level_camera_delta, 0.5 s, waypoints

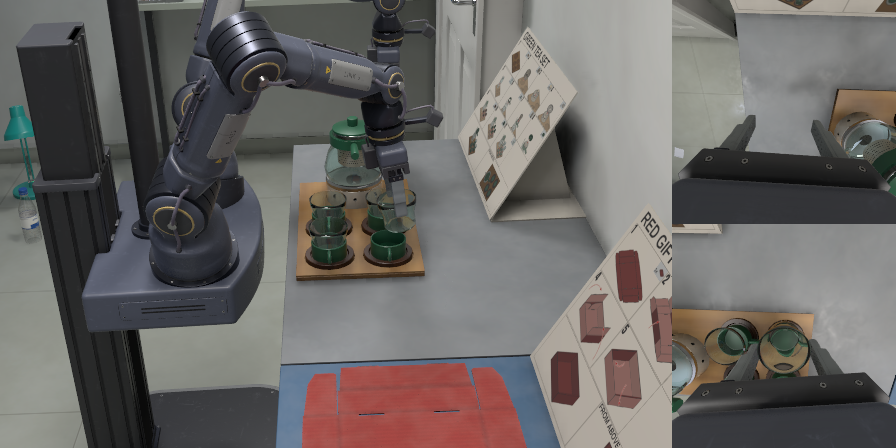R 82 746 1464, 13 99 2, 14 0 -99, 70. L 91 719 1914, 0 100 0, -3 -1 -100, 80. Base. Camera 871, -2 48 88, 100 3 0

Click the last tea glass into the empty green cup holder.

R479519496500500499490 L500500500500500500500 B500500500
